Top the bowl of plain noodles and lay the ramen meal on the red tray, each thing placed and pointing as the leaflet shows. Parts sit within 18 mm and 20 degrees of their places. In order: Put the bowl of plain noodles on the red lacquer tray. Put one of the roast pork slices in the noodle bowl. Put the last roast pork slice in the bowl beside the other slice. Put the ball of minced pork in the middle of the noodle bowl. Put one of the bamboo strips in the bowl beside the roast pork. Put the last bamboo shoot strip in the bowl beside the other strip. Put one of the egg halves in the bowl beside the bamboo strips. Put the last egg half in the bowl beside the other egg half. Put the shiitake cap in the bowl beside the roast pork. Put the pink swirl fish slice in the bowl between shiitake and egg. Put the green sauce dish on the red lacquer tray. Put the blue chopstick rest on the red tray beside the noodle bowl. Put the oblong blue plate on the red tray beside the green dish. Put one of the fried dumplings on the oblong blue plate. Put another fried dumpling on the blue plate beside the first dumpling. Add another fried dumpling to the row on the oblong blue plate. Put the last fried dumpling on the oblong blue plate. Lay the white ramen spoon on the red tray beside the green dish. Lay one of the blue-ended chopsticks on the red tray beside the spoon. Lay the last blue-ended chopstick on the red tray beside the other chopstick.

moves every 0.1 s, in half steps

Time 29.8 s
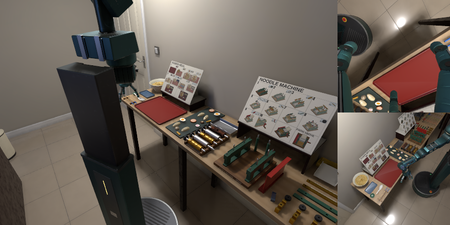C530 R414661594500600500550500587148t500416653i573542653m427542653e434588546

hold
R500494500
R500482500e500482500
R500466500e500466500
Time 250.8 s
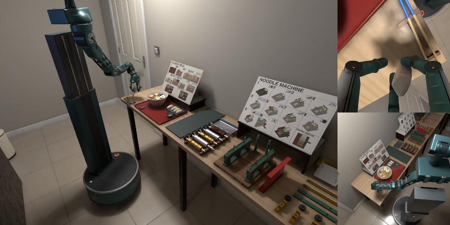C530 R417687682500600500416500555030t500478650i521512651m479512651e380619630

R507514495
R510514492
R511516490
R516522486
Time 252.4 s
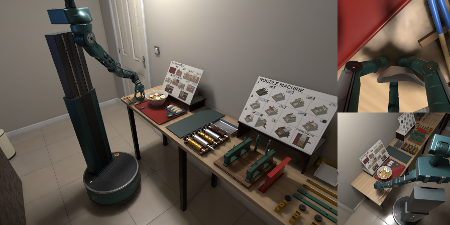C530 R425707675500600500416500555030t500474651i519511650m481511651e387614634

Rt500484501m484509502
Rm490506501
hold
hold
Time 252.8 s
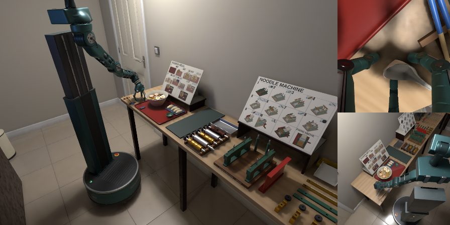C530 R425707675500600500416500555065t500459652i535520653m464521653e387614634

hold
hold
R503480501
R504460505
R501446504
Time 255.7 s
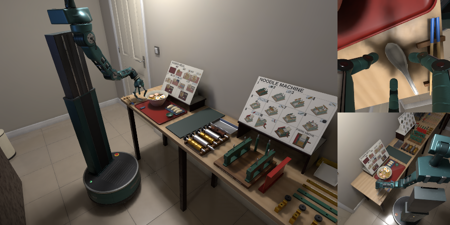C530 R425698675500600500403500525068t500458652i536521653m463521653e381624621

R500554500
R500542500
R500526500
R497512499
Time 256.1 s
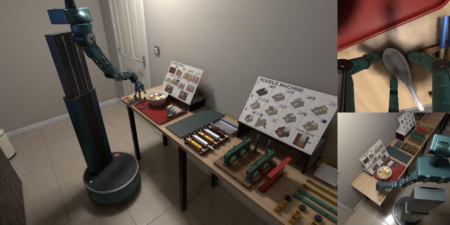C530 R425705675500600500403500525068t500458652i536521653m463521653e383622624

hold
R500500500
R500500500500498500500t500503500i497498500m503498500
Rt500505500i495497500m505497500
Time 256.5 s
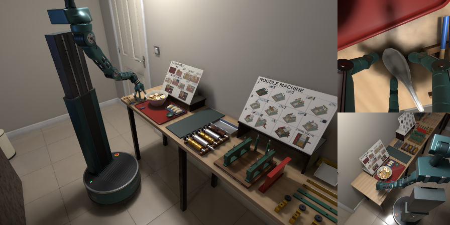C530 R425706675500600500403500525067t500458652i536521653m464521653e382622624

R500500500
Rt500505500i495497500m505497500
Rt500505500i495497500m505497500
Rt500505500i495497500m505497500
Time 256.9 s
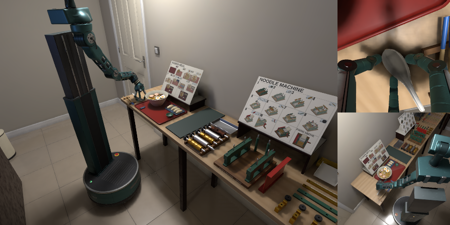C530 R425706675500600500403500524053t500465652i530517653m470517653e382622624

Rt500505500i495497500m505497500
Rt500501500i497498499m503499499
Rt500504498i493496497m506496497
Rt500506498i490494496m509495497
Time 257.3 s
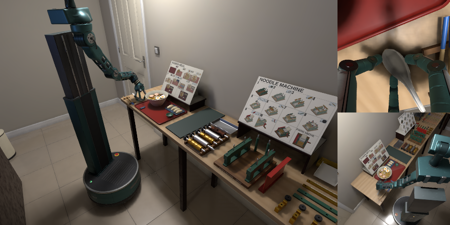C530 R425706675500600500403500524049t500466652i529517653m472516652e382622624

Rm508496497
hold
hold
R500490500
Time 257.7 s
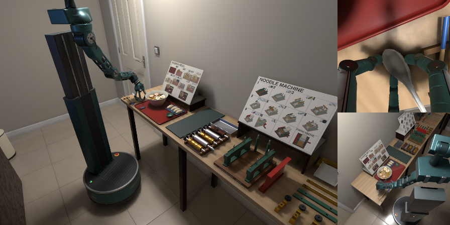C530 R425706675500600500403500524048t500467652i529517653m473515652e382622624

R500478500i491494497m506497498
R501466502
R500458500
R500458500
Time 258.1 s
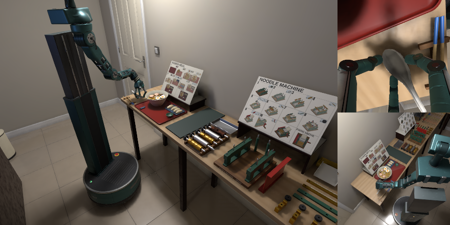C530 R425698675500600500403500525048t500467652i529517653m473515652e381624622

R499466498
R499482498
hold
hold
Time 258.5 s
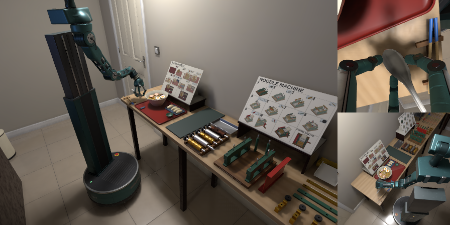C530 R425695675500600500403500524048t500467652i529517653m473515652e381624620

R483492495500522500500
R464484487500544500500
R450488484502566499500
R446498485504580501500
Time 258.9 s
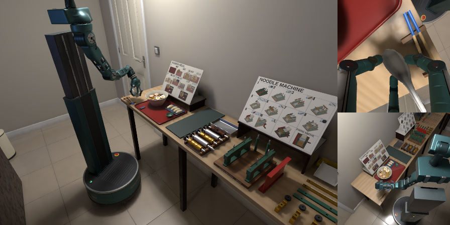C530 R418693673500600501414500551048t500467652i529517653m473515652e379625621

R455506503515584501500i491493497m506497499
R466510525525582499500i491493497m506498499
R476512534530580502500i491493496m506498498
R480510533532582506500i491493497m507497498
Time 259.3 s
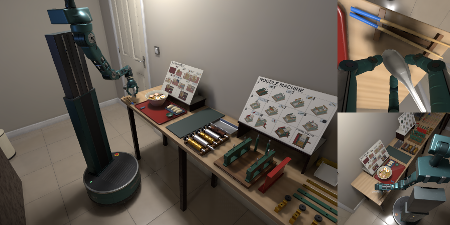C530 R410695678506598519466484593048t500467652i529516652m473516652e378624622

R478508523529582509500i491493497m507497498
R474506511526584512500i492493497m506498498
R472504499521584516500i491493497m506498498
R469502490515584518500i491493497m506498498
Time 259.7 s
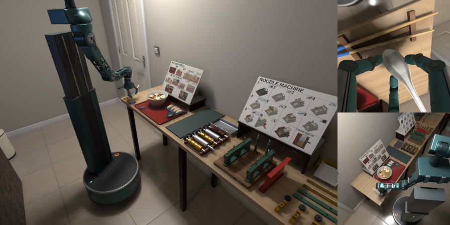C530 R404696680513595530528468591048t500467652i529517653m473516652e378626619

R467500484512584521500i491493497m506498499
R464500481508584523500i491493497m506498499
R458498472504584524500i491493497m506498499
R451498462499584526500i491493497m506498498
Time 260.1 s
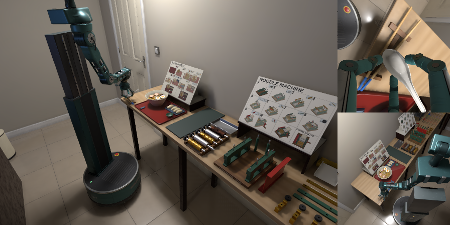C530 R397696676515595526575472560048t500467652i529517653m473516652e376629611

R443498446492580526500i491493497m506498498
R438496433485572524500i491493497m506498498
R439496424480554522500i492493497m506498498
R445496424478534516500i492493496m506498498
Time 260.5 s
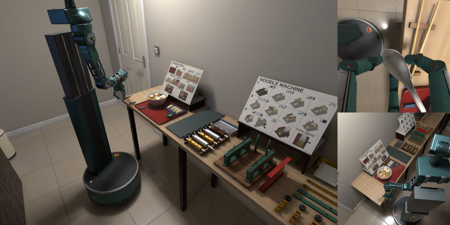C530 R383695660507599508599492513048t500467652i529517652m473516652e370633599

R454498436481522511500i492493496m506498498
R464500453486518507500i492493497m506498499
R481500475491512503500i492493497m506499498
R493500492496504501500i492493497m506499498
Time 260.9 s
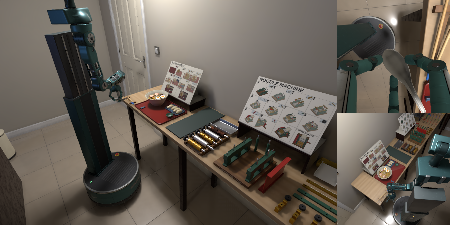C530 R376695651503600498600497503048t500467652i529517652m473516652e367634592

Ri491493497m506499498
Rt500506498i491493497m506499499
Ri492493497m506499499 B501500499
Ri492493497m506499499 B506500492
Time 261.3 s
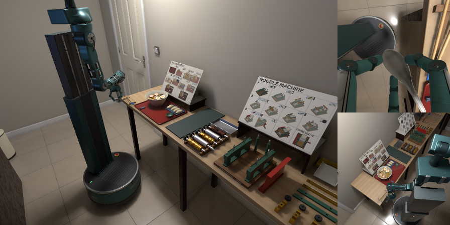C530 R376695651503600498600497503048t500468652i529517652m473516652e367634592

Ri492493497m506499498 B517500480
Ri492493497m506499498 B529499465
Ri492493498m506499499 B540498451
R511500494i492493498m506499499 B550497440
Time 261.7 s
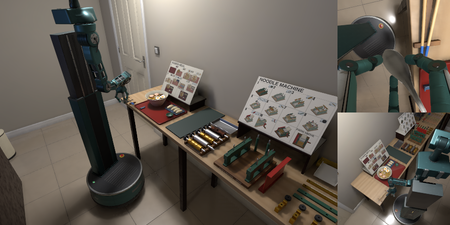C530 R395695641503600497600497491048t500468652i529517652m473516652e377634585

Ri491492497m506499499 B557497433
Ri491492497m506499499 B561496428
Ri491492497m505500499 B561496426
R497498499i491492497m506500499 B560496428
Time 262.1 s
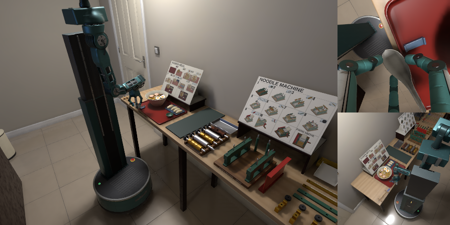C530 R424695619502600497596497473048t500468652i529517652m473515652e397634566

Ri491492497m506500499 B557496432
Rt500505499i492492497m506500499 B552497439
Ri492492497m506500498 B543498450
Ri492492497m506500498 B532498462
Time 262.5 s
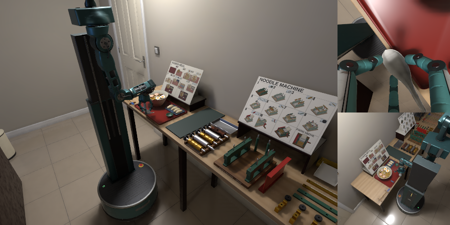C530 R449695591501600497589498454048t500468652i529517652m473515652e411634546

Ri491492496m506500498 B521499475
R494500506i492492497m506500499
Ri492492497m506500499
Ri492492497m506500499
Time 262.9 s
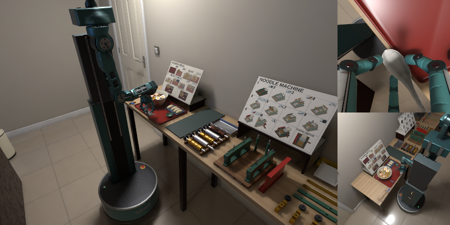C530 R452695587502600497587497452048t500468652i529517652m473515652e414634540

Ri492492497m506500499
Ri492492497m506500499
Ri492492497m506500498
Ri492492497m506501498
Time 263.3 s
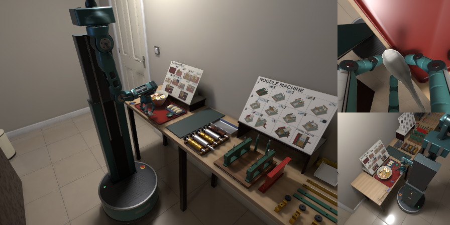C530 R452695587502600497587497452048t500468652i529517652m473516652e413634541

Ri492492497m506501498
Ri492492497m506501499
Ri492492497m506501499
R503500501i492492497m506501499
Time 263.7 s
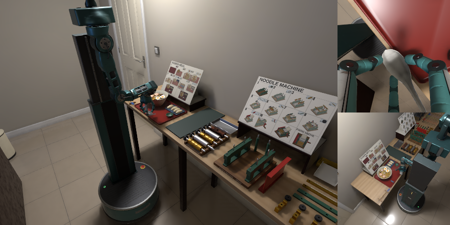C530 R451695587502600497587497452048t500468652i529517652m473516652e413634541

R512500510i492492497m506501499
R523502524i492492497m506501499
R538504540i492492497m506501499
R546508552i492492497m506501499
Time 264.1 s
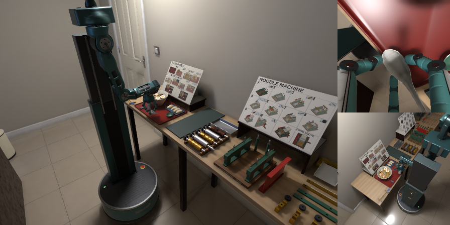C530 R456695592502600497587497452048t500468652i529517652m473516652e419633545

R552510558i492492497m506501499
R551516554i492492497m506501499
R541526545i492492497m506501499
R530534532i492492497m506501499
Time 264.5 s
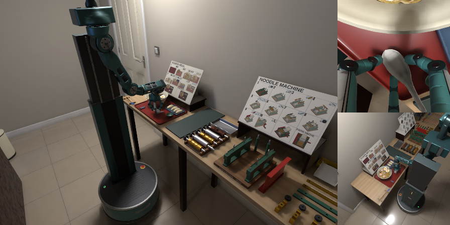C530 R467700604501600496587497452048t500468652i529517652m473516652e431628555

R516530515i492492497m506501499
R504524505t500504499i494494498m504501499
R499514498t500501500i498498500m502500500
Rt500499500i501500500m499500500
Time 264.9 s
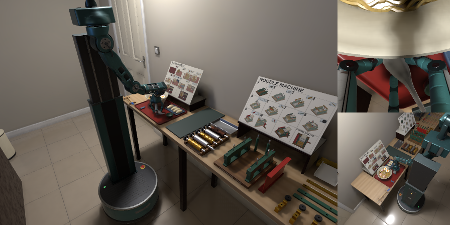C530 R469704605502600497587497452049t500467652i529517653m473516652e435626559

R499502498t500498500i501501500m499501500
Rt500498500i501501500m498501500
Rt500497500i502501500m498501500
Rt500497500i503502500m497502500
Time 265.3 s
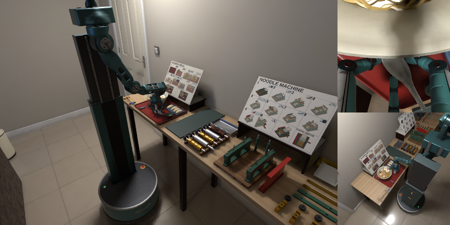C530 R469705605502600497587497452054t500464652i531518653m471517653e435626558

Ri502501500
Rm497502500
Rt500499500
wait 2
R500478500500502500500
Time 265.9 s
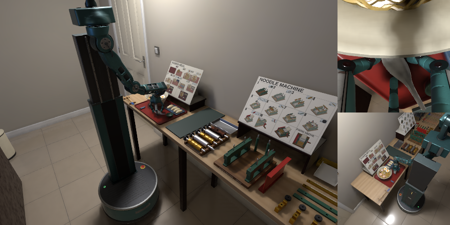C530 R469705605502600497587497452059t500462652i533519653m467519653e435626558

R503454501501506497500t500502500i497498500m503498500
R512430504504528494500t500508500i492495500m507496500
R524420506505552490500t500511500i489494500m511494500
R535422509506566487500t500511500i489494500m511494500
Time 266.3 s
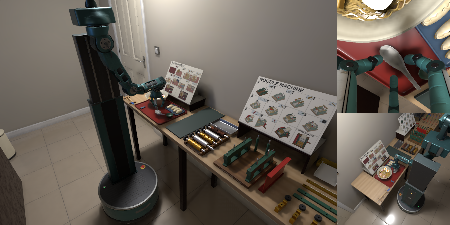C530 R471691606506600498576495435045t500469652i526515653m473516653e430629554

R545430512505574483500t500511500i493496500m510494500
R552438515502578482500t500503499i495497498m505497498
R555444518500576483500t500501500i498499499m502499499
R560446519500572483500t500500501m501500500
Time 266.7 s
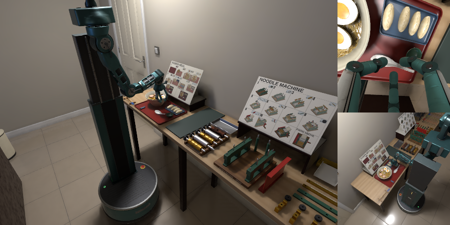C530 R482678609516599494529490405027t500477652i519511652m482511651e428630554

R560448519498566484500t500504499i496497499m504497499
R550456516498550488500t500501500i499500501m500500501
R538466512497532492500t500502500i499500500m501500500
R522482507499516496500t500504499i496498498m504498498
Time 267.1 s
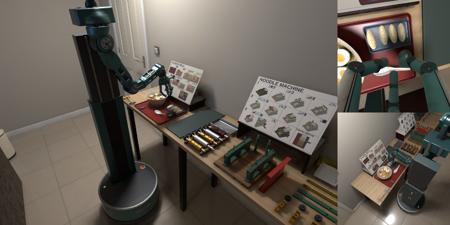C530 R493668612520597486490487401024t500479652i517510652m483510652e433627560

R507494502t500500501i499500500m501500500
R499500498t500502499i496497499m504497499
Rt500499501i502501502m498501502
Ri502501501m498501501
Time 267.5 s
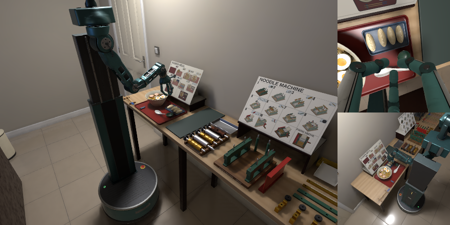C530 R494667612521597485488487402018t500481652i515508651m486508651e433626560

hold
B500500503
B500500513
B500500527
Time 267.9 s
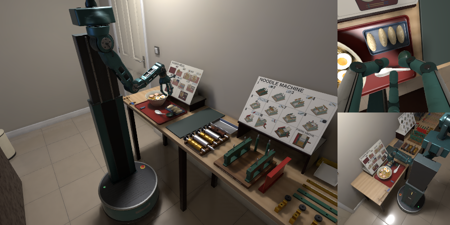C530 R494667613521597485490487401023t500480653i517510652m483510652e433626561

B500500541
R499500503 B500500552
B500500562
B500500569
